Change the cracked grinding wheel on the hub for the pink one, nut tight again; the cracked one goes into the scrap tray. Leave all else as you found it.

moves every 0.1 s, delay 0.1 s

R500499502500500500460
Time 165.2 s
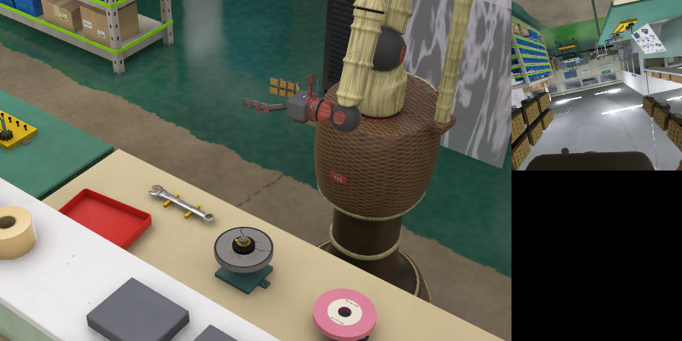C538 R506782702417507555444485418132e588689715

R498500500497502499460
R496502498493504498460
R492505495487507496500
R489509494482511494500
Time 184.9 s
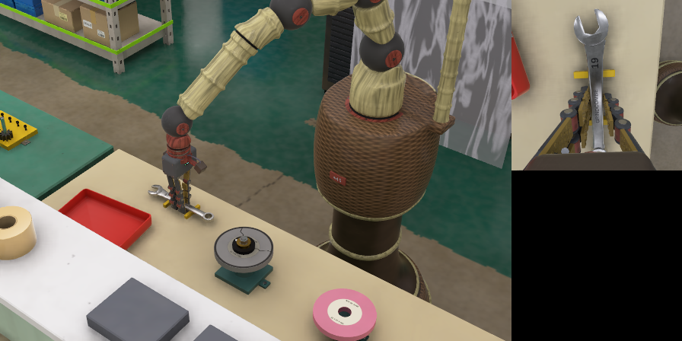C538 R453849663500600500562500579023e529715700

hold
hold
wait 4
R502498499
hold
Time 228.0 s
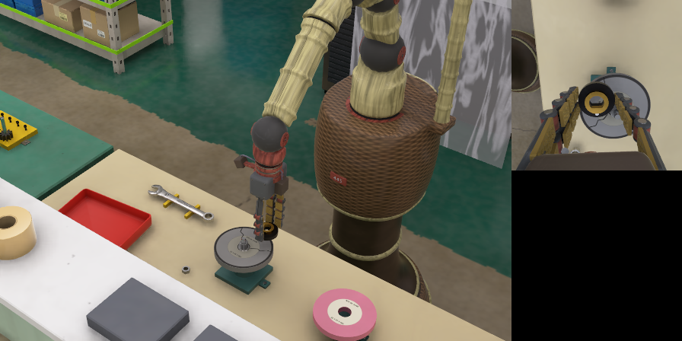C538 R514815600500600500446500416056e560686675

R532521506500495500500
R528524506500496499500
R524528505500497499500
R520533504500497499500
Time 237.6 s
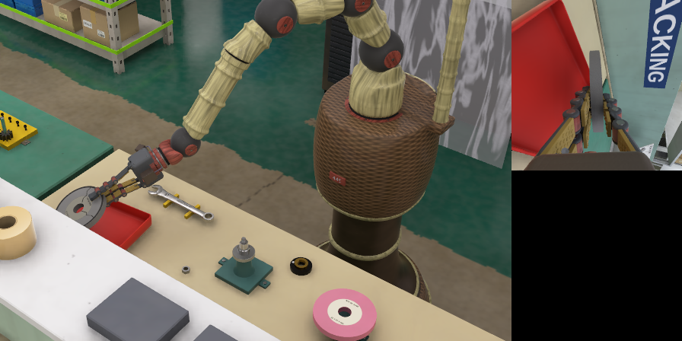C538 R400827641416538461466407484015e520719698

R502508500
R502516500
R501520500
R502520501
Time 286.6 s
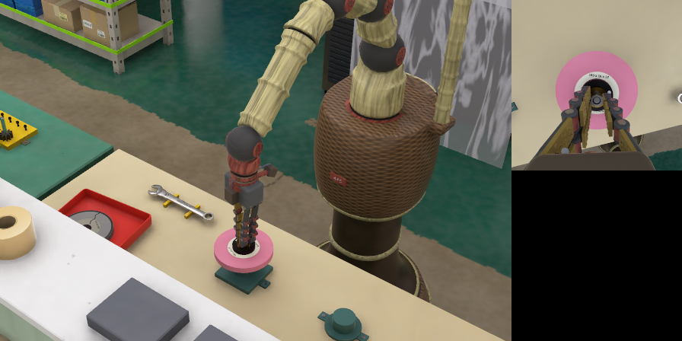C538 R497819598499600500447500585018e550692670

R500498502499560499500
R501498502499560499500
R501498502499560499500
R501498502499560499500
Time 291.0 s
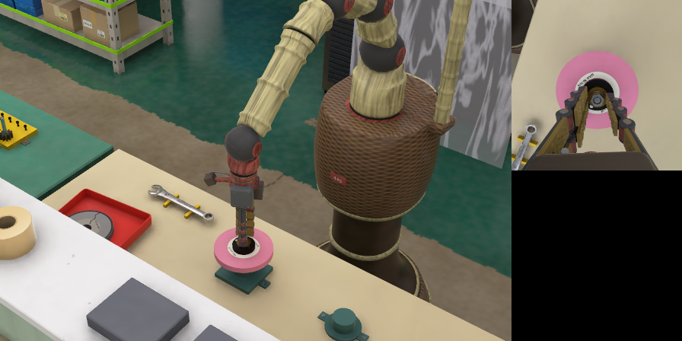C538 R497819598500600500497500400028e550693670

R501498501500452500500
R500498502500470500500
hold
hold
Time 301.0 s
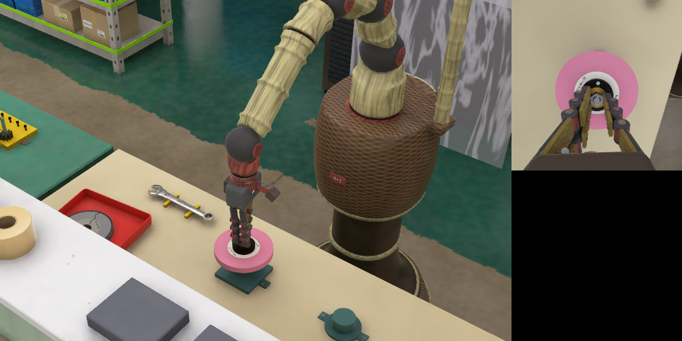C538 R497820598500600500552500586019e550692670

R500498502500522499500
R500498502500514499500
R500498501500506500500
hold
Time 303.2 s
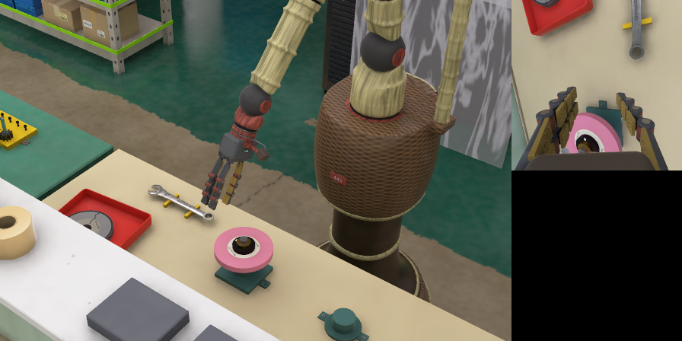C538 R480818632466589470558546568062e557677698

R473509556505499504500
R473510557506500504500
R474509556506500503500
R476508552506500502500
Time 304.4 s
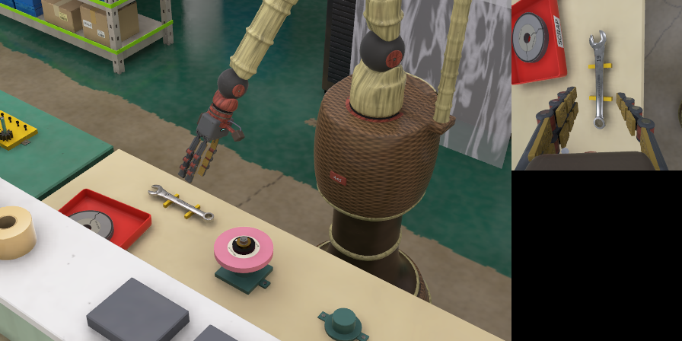C538 R464824667462590481555539574062e549679710

R501498500
R501499499
hold
hold
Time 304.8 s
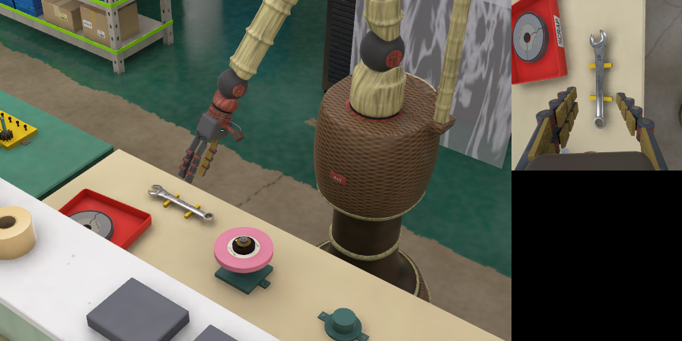C538 R464824667462590481555539574062e549679709

hold
R498501500501500497482
R496505498503500494500
R491511496506500490500
R489516496507500486500
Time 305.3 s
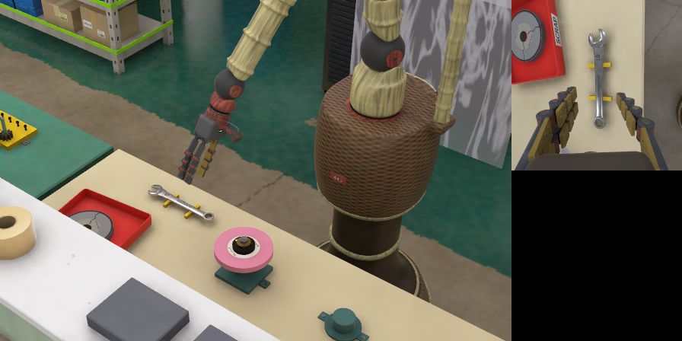C538 R463825666465592482556536575062e546680708

R486517495508500484500
R487519495508500484500
R488522495508500486500
R490525496507500487500
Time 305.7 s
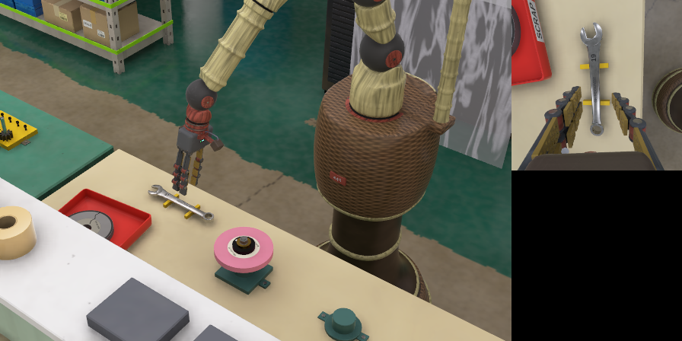C538 R457833664486599493561514578044e533689702

R494526497504500491500
R497526498502500495500
R501522500
R501515500500501501460
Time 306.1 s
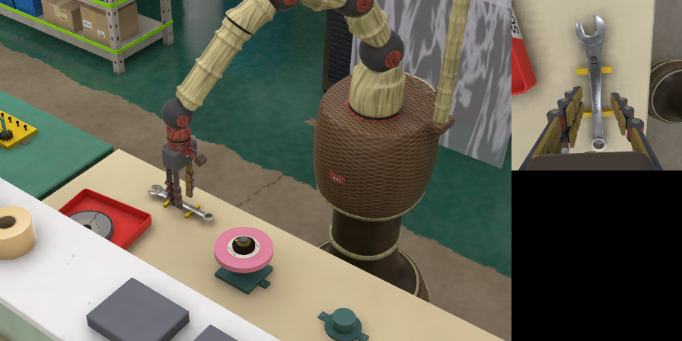C538 R454844663500600500562500578044e522701697

R501507500500501501460
R501501500500499501460
hold
R502498500499499500460
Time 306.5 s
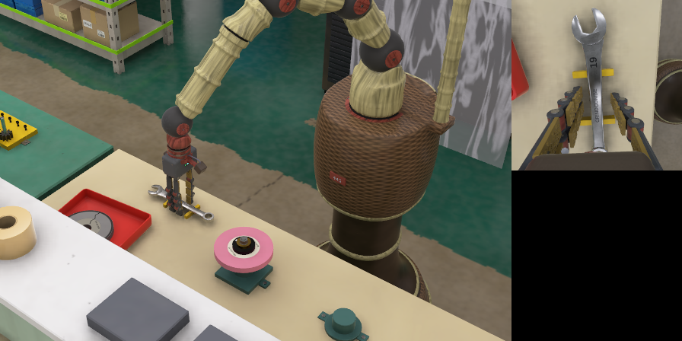C538 R454849663500600500563500578043e520704696

R501498500499500500463
R501498500500500500500
hold
hold
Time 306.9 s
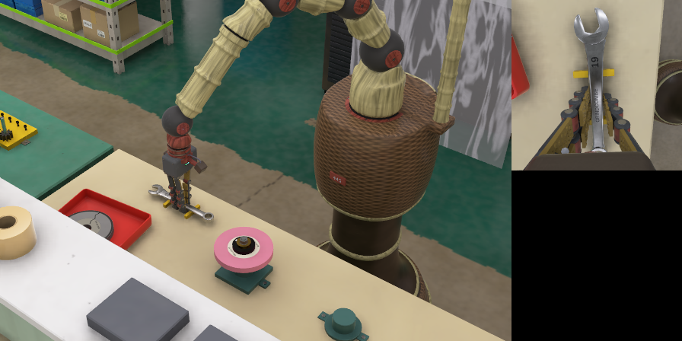C538 R454849663500600500562500579019e520704696

hold
hold
hold
R502498500
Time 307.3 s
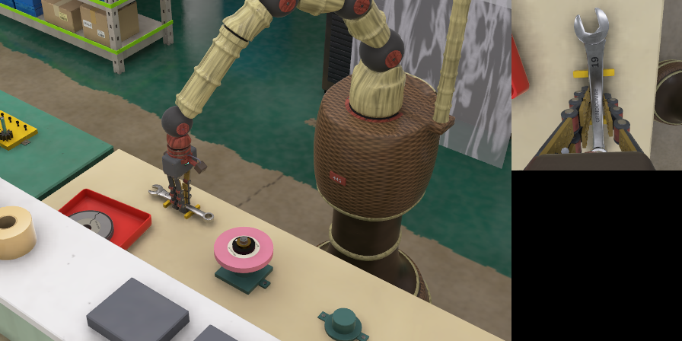C538 R454849663500600500562500579018e520704696

hold
hold
R502488500
R502478500500498500500
R506468498500489501500
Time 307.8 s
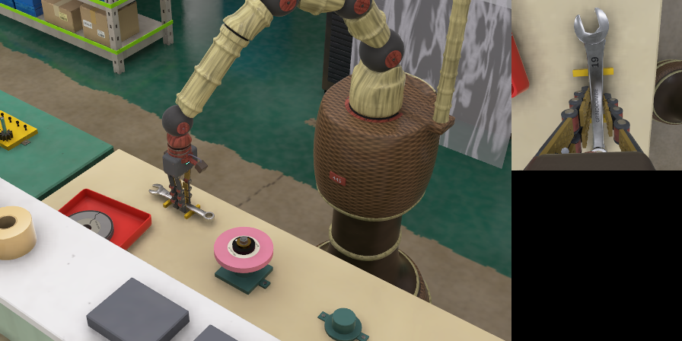C538 R454847663500600500562500579018e521703696

R513466497500478500500
R520466494500470500500
R526469492501467500500
R530474490501466500500
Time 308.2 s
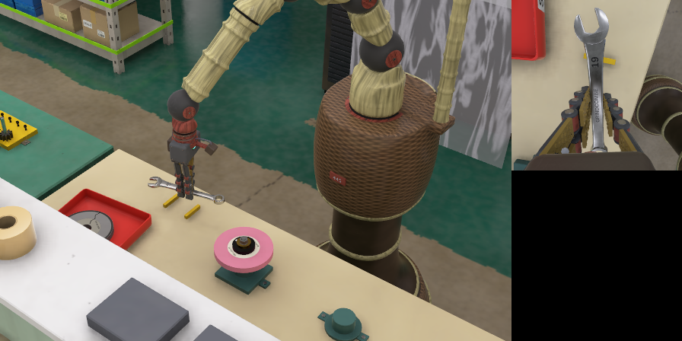C538 R459834661500600499534501594018e527694698

R531477488501466500500
R532480488500466499500
R532482487500466499500
R532483487500466500500
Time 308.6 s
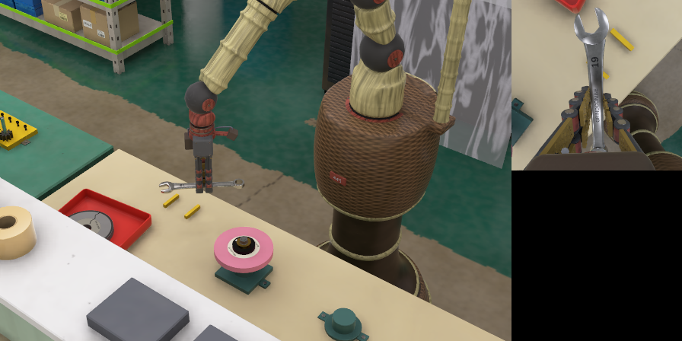C538 R472826656500600500486500599018e537686697

R532484486501467500500
R533486485501467500500
R532488484500466500500
R531490483500466500500
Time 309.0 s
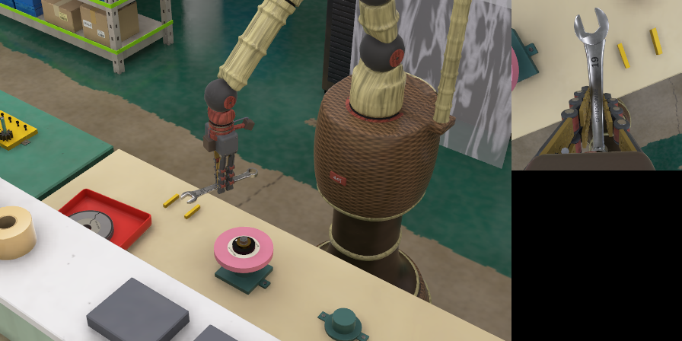C538 R484820650499600500443499582018e546680697

R530491482500466499500
R528493480500467499500
R525497479500467500500
R520502478500470500500
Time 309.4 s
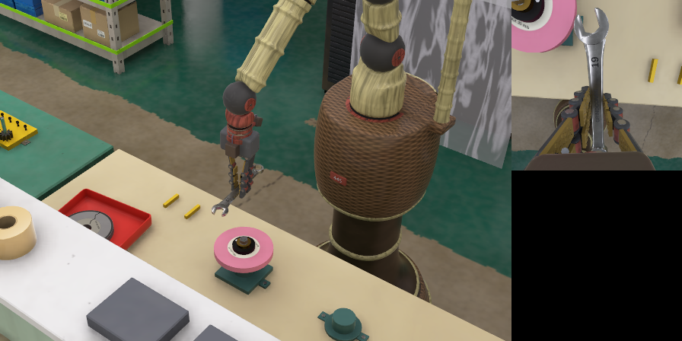C538 R496818642500600500411500546018e553678695

R514505478500475500500
R507507480499484499500
R503507484499492500500
R501503491
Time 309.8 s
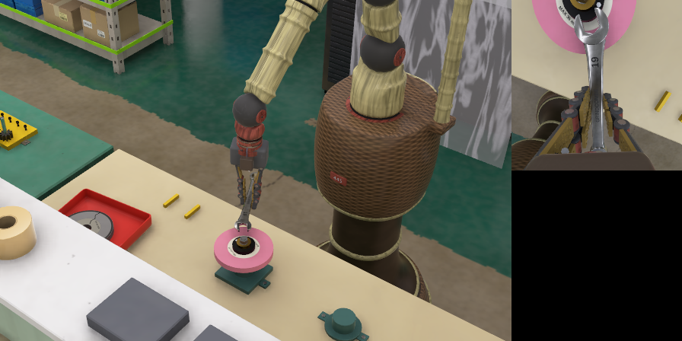C538 R501821633500600500401500517018e554679689

hold
R500497502
hold
hold
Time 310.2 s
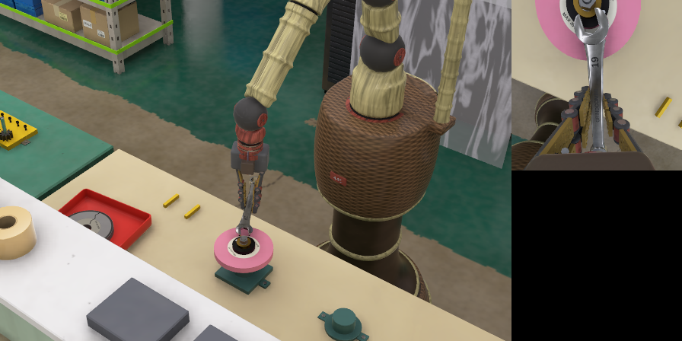C538 R501822631500600500401500516018e554680688

hold
hold
R499498502
hold
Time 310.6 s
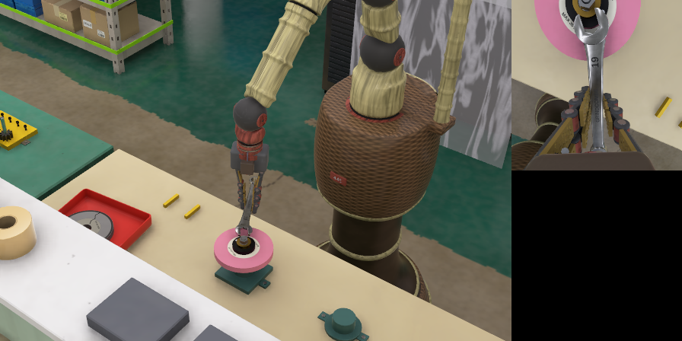C538 R501822631500600500401500516018e554681688

R499498502
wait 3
R500498501
R500499499
R500500497
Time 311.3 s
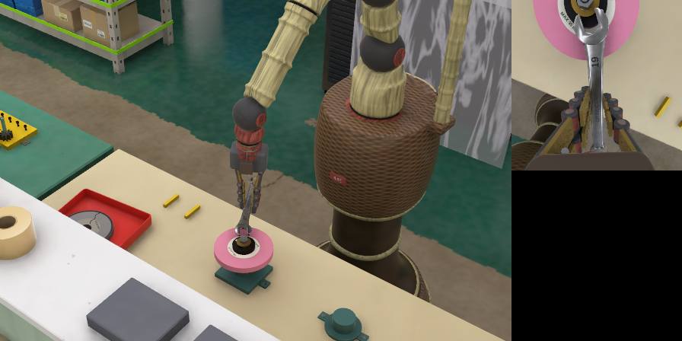C538 R500822631500600500401500516018e554681688

R500501495500501500500
R500500495
R501499495
R501498496
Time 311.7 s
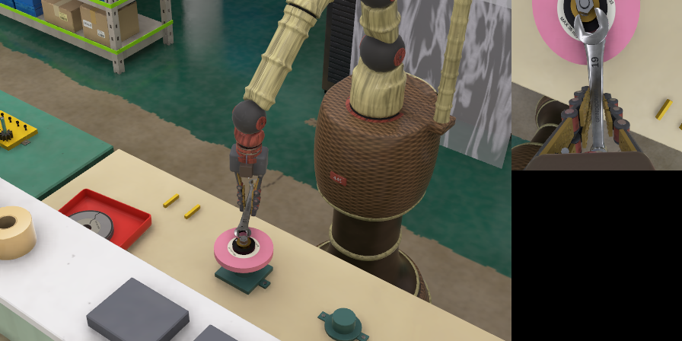C538 R500823629500600500401500517018e553682686

R501498496
R501498496
R501498495
R501498495
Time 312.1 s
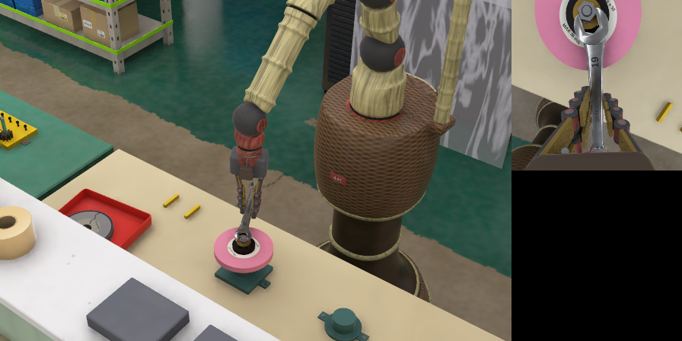C538 R501823627500600500402500517018e553682685

R501498496
R501498496
R501498496
R501498497
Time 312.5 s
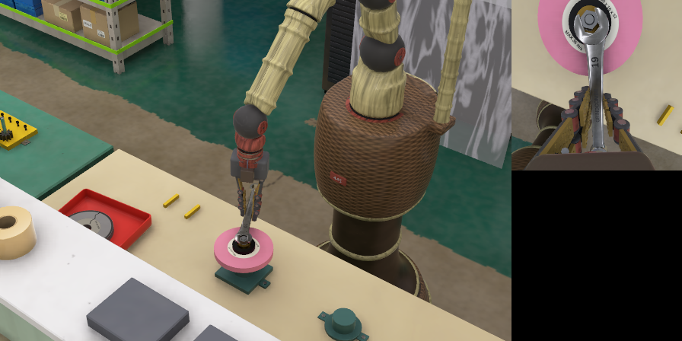C538 R501823625500600500402500517018e553683684

R500498499499499500500
hold
hold
hold
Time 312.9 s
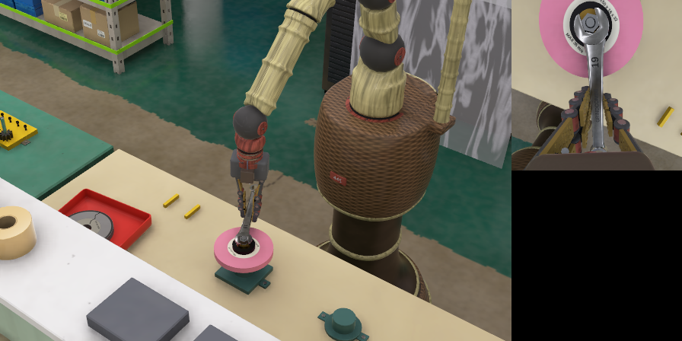C538 R501823624500600500401500517018e553683683

R502497499500501500500
R504497498499503500500
R506497498499505500500
R507498498499506500500
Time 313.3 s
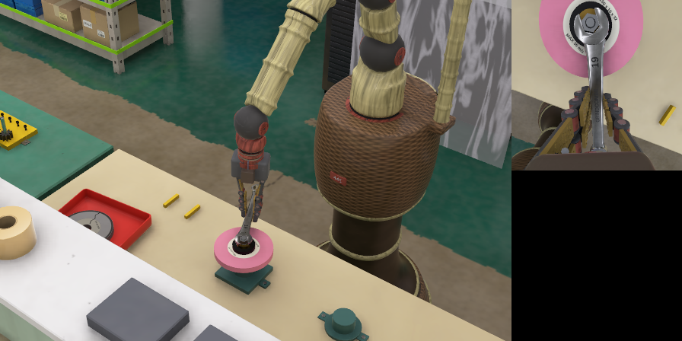C538 R501823624500600500402500520018e553683683

R508498497499508500500
R509498497499508500500
R509499496499508500500
R509499496498508500500
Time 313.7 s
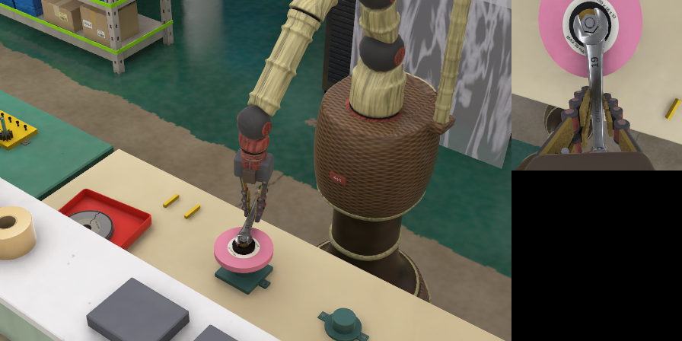C538 R503822624500600501404500527018e554683683

R509499496498508500500
R508499496499508500500
R509499495499508500500
R509499495499508500500
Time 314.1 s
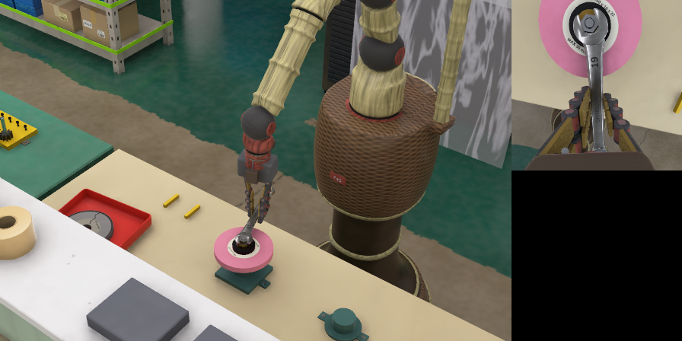C538 R506822623500600500407500537018e556682683

R509499495499508500500
R508499495499508499500
R508499495499508499500
R506498495500506499500
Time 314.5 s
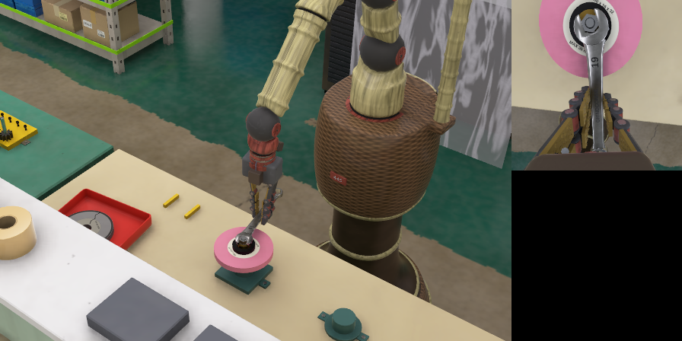C538 R509823622500600500412500547018e557682683

R506498495499506500500
R506498495499506500500
R506498494499506499500
R506498494499506499500
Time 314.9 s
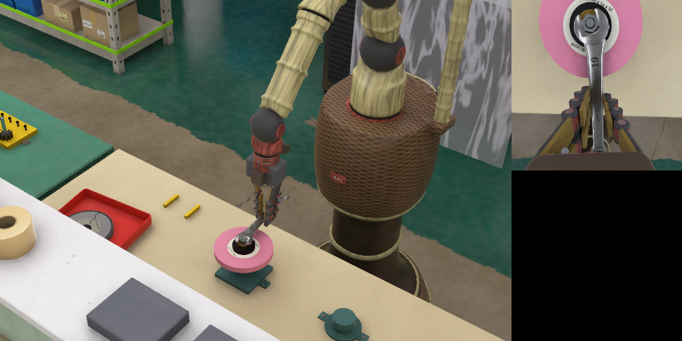C538 R511823621500600500417500555018e558682682

R506498494499506499500
R505498494499506499500
R505498494499506499500
R505498494499507499500
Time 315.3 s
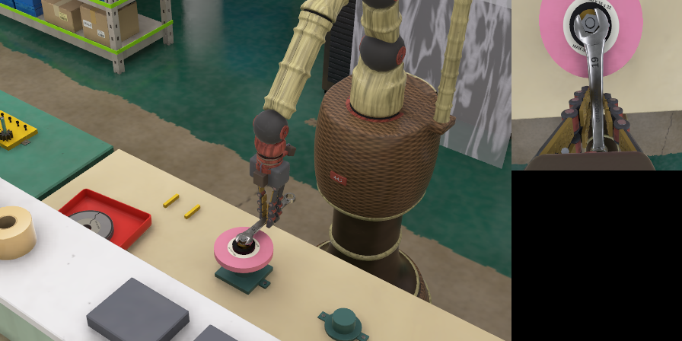C538 R513823619500600500422500563018e559682681

R505498493499507499500
R505498493499507499500
R505498493499507499500
R504498493499506499500
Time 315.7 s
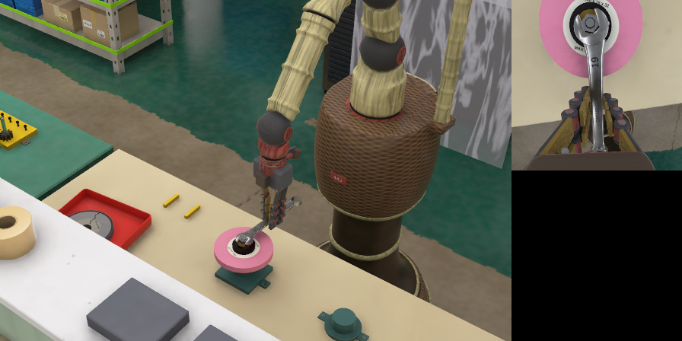C538 R515823618500600500429499570018e560682681

R504498493499506499500
R504498493499507499500
R504498492499507499500
R504498492499507499500
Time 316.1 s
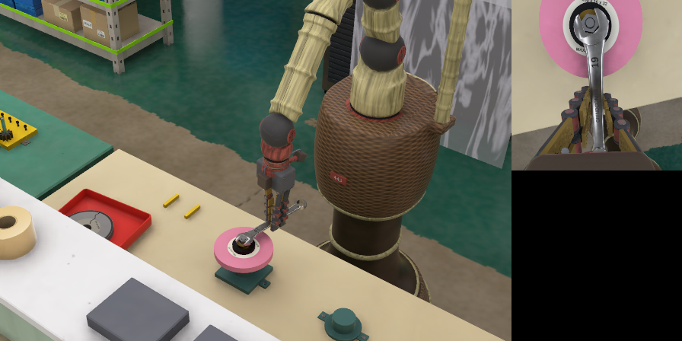C538 R517823616500600500435499576018e560682680

R504498492499507499500
R504498492499507500500
R504498492499507500500
R503497492499507499500
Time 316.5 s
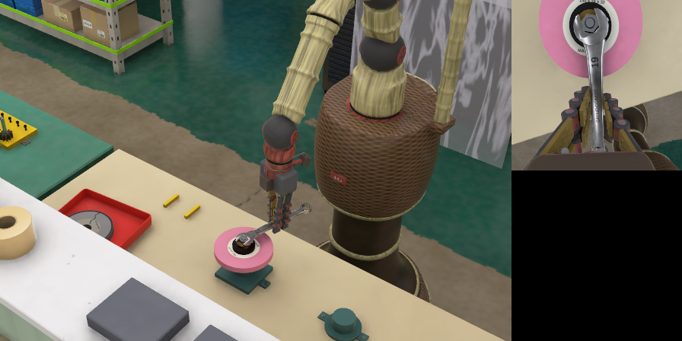C538 R518823614500600501443499582018e561683679

R503497492499507499500
R503497491499507500500
R503497491498507500500
R503497491498507500500
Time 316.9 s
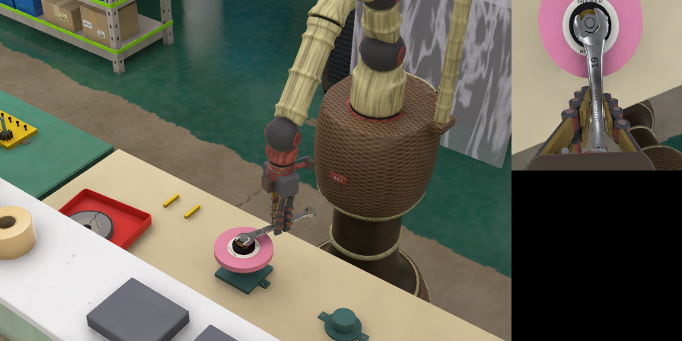C538 R520823612500600501451499587018e561683677

R503497491498507500500
R502497491498507500500
R502497491498507499500
R502497490498507499500
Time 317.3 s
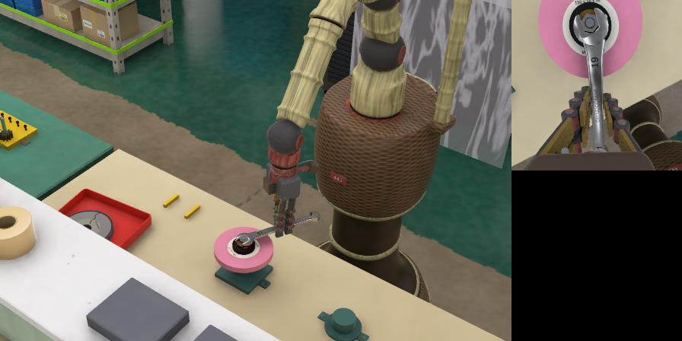C538 R521823610500600501459499591018e562683676

R502497490498507500500
R502497490498507500500
R501497490498507500500
R501497490498507500500
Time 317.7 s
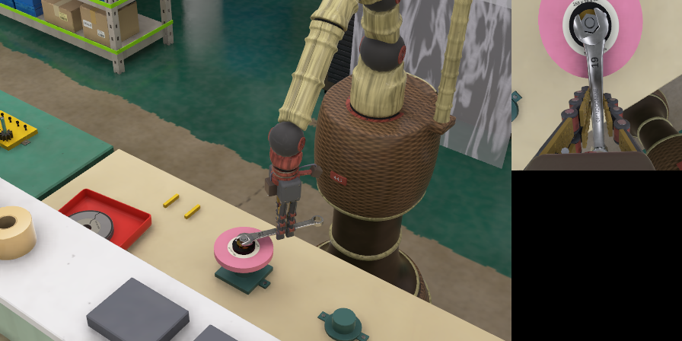C538 R522823607500600501468499595018e562684675

R501497490498507500500
R501497490498507500500
R500497490498507499500
R500497490498507499500
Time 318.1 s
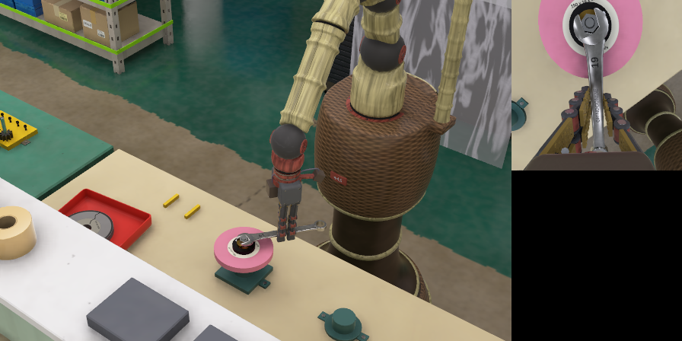C538 R522823605500600501476499597018e562685674

R500497489498508500500
R500497489498508500500
R500496490498508500500
R499496490498507500500
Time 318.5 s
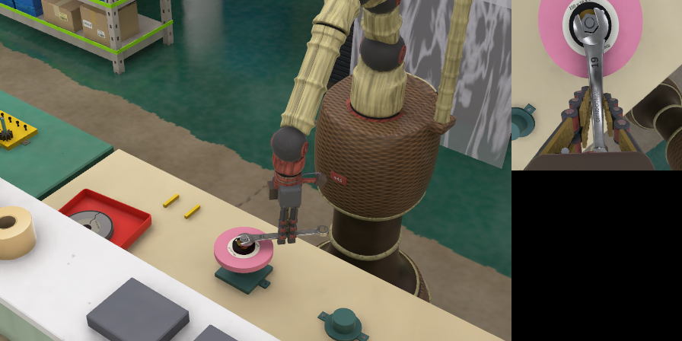C538 R523823603500600501486499599018e562686672

R499496490498507500500
R499496490498507500500
R499496489498508500500
R498496489498508500500
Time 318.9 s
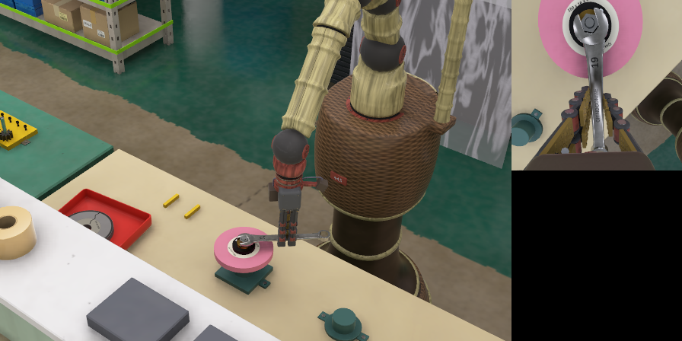C538 R523823600500600501495499600018e562687671

R498496489498508500500
R498496489498508500500
R498496489498508500500
R497496489498508499500
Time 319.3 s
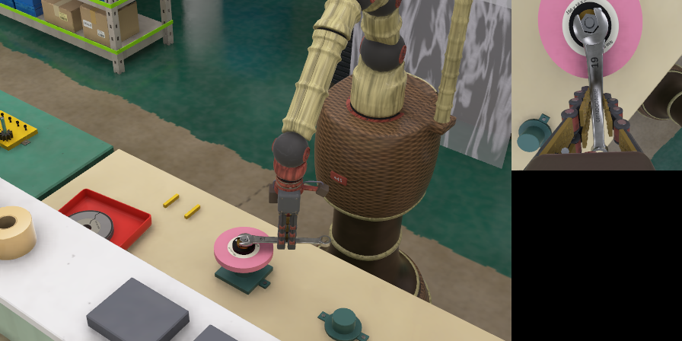C538 R524823598500600501505499600018e562688669

R497496489498508499500
R497496489498508500500
R497496489498508500500
R497496490498507500500
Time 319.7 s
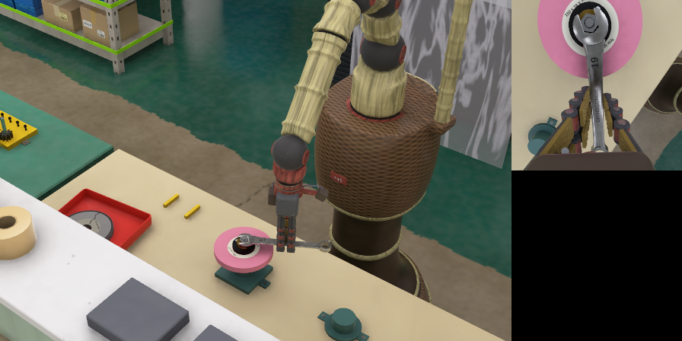C538 R523823595500600501514499599018e562689668

hold
hold
R497496495
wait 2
R498496499498497500500
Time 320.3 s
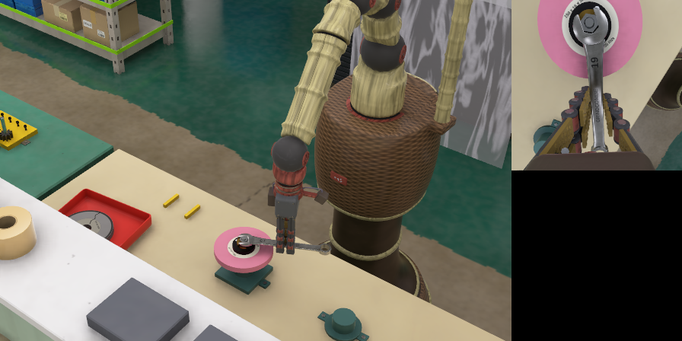C538 R523823594500600501518499598018e562690667

R500496504498492500500
R505496506498492501500
R511495506
R517492504500497500500
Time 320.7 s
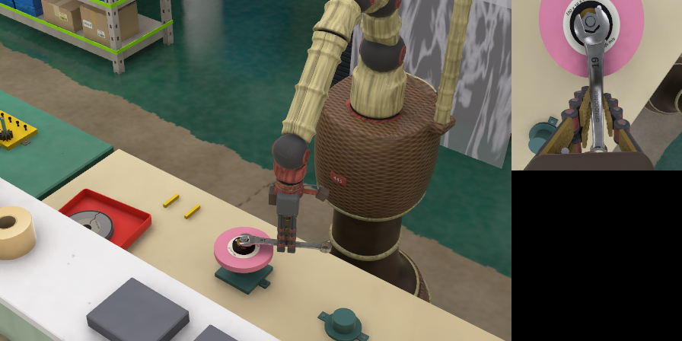C538 R524823595500600500512500599018e562688669

R518490504
R513492503
hold
hold
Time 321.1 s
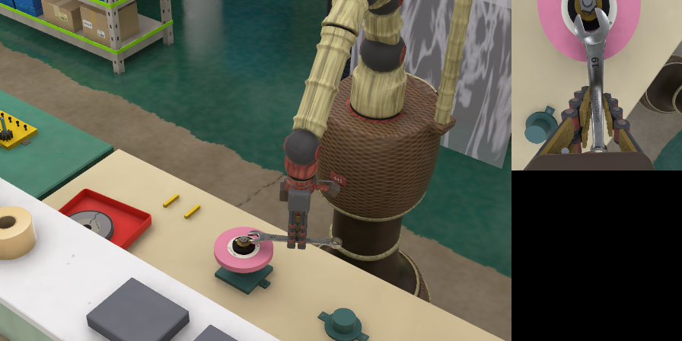C538 R530821596500600500510500600018e566685670

hold
R500497501
hold
hold
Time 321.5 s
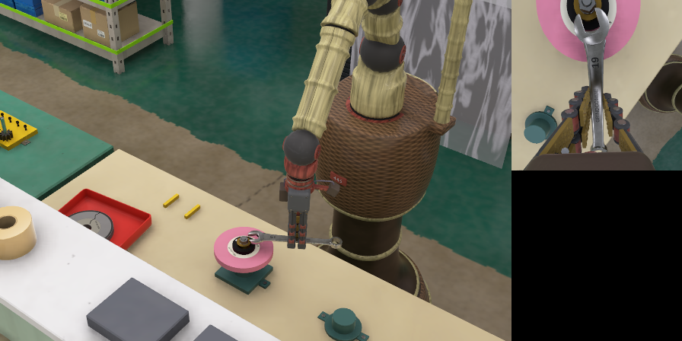C538 R530821596500600500510500600018e566685670

R501497502
R501497502
hold
hold
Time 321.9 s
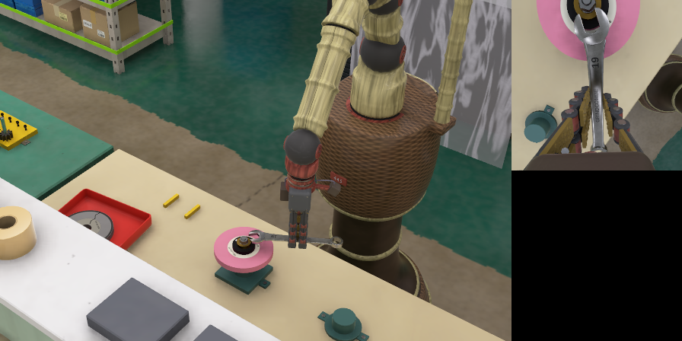C538 R530821596500600500510500600018e566685671

R504492504499500500500
R505488507498500501500
R498486516498502501500
R486490526499504500500
R470495534500507499500
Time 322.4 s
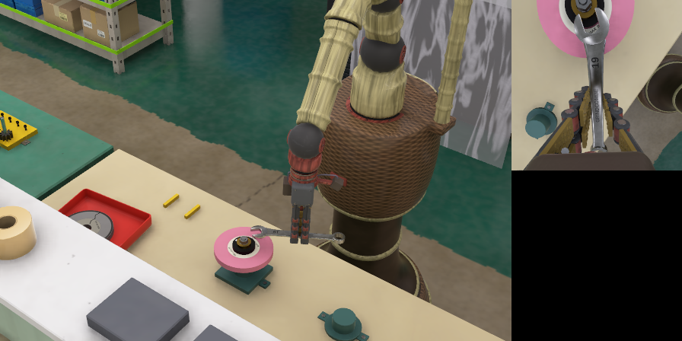C538 R531818599499600498511502599018e568682674

R460500538501509499500
R456504539501510500500
R456506538500511501500
R456507538500511501500
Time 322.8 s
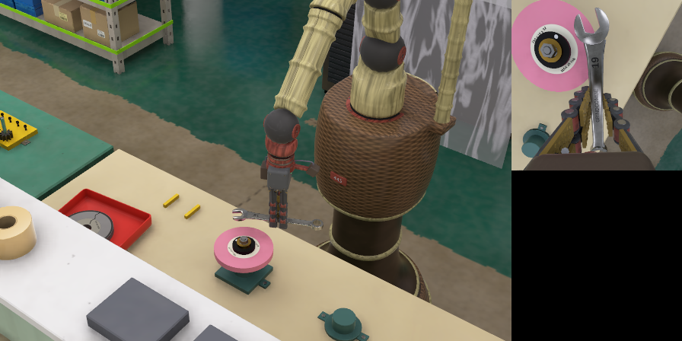C538 R517818613501600498522502598018e562680681

R456508538501511501500
R455509537501510500500
R454511536500510500500
R454512536500510501500
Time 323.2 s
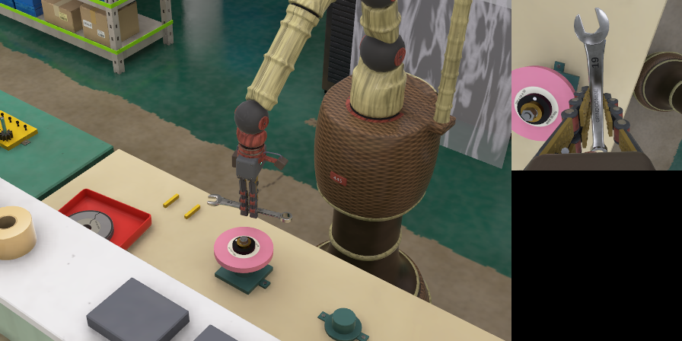C538 R502821626500600498535502594018e553682686

R455512536500510501500
R455513535501510501500
R455514535501510501500
R455516534500509501500
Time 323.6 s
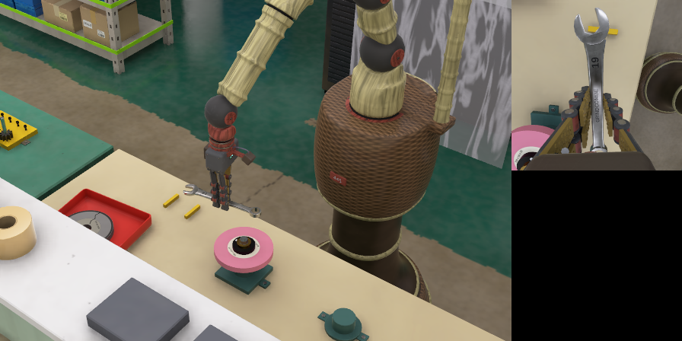C538 R481828642501600498549501587018e542686691

R456518533500509501500
R458521531500508501500
R462523528501507501500
R471524522500505501500
